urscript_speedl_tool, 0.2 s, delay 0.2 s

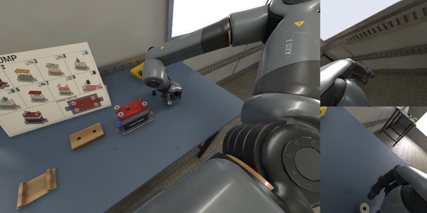R 49 421 421, -1 100 -1, 79 1 61, 17, tips 16 23 124, 26 69 125, 6 44 75, -13 40 67. L -620 274 -151, -1 100 0, 97 1 -23, 96, tips 17 13 122, 29 -106 123, 6 -107 125, -18 -107 121. Base. Camera 1285, 0 74 67, 100 0 0

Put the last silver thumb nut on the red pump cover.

speedl(in_tool([0.000, 0.000, 0.000, 0.00, 0.00, 0.00]), a=5) # right
rq_move(211) # right
set_thumb([0.000, 0.000, 0.000]) # right
set_index([0.000, 0.000, 0.000]) # right
set_middle([0.000, 0.000, 0.000]) # right
set_ring([0.000, 0.000, 0.000]) # right
speedl(in_tool([0.000, 0.000, 0.000, 0.00, 0.00, 0.00]), a=5) # left
rq_move(0) # left
set_thumb([0.000, 0.000, 0.000]) # left
set_index([0.000, 0.000, 0.000]) # left
set_middle([0.000, 0.000, 0.000]) # left
set_ring([0.000, 0.000, 0.000]) # left
set_base([0.000, 0.000, 0.00])
